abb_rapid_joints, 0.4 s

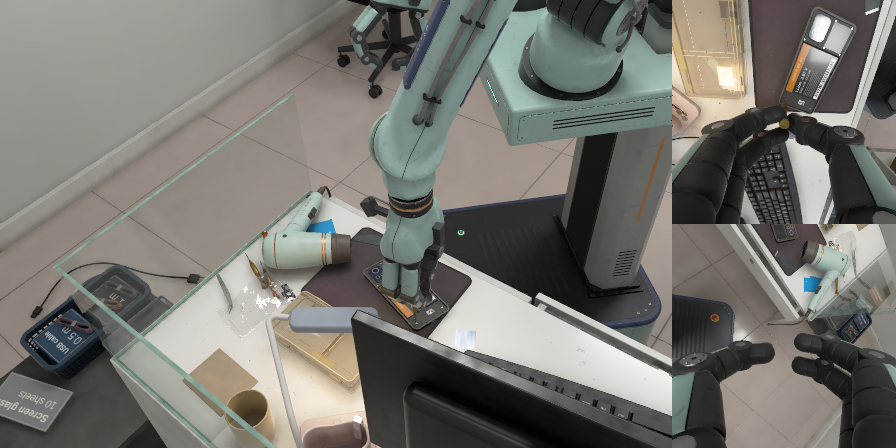R joints -72 31 -30 140 16 2 21, 378 79 225, 30 29 -91, 94 3 33, 20, tips 0 -22 158, 15 20 160, -15 20 160. L joints 37 24 -2 122 -49 32 42, 391 517 101, -2 4 -100, -61 -79 -2, 0, tips 0 12 177, 15 -7 173, -15 -4 174. Torso joints 535. Camera 476 1134 886, 3 -71 -71, -99 7 -11
T_ROB_R: MoveAbsJ [-71.9,30.7,-30.2,140.2,16.5,2.2,21.2], vmax, fine, tool0;
T_ROB_R: g_MoveTo 20.1;
T_ROB_R: Set_thumb [0.0,-22.2,158.3];
T_ROB_R: Set_index [15.2,20.5,160.1];
T_ROB_R: Set_middle [-15.2,20.3,160.0];
T_ROB_L: MoveAbsJ [36.6,23.8,-2.0,121.5,-49.2,31.8,41.5], vmax, fine, tool0;
T_ROB_L: g_MoveTo 0.0;
T_ROB_L: Set_thumb [0.0,12.0,177.0];
T_ROB_L: Set_index [15.2,-7.2,172.6];
T_ROB_L: Set_middle [-15.2,-4.5,173.7];
Set_torso [535.3];

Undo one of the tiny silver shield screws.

T_ROB_R: g_MoveTo 20.2;
T_ROB_R: Set_thumb [0.0,-22.1,158.3];
T_ROB_R: Set_index [15.2,20.6,159.4];
T_ROB_R: Set_middle [-15.2,20.1,160.0];
T_ROB_L: MoveAbsJ [28.7,24.9,-11.7,120.2,-37.1,31.7,80.0], vmax, fine, tool0;
T_ROB_L: Set_thumb [0.0,-1.9,171.1];
T_ROB_L: Set_index [15.2,9.1,164.2];
T_ROB_L: Set_middle [-15.2,-4.2,174.5];
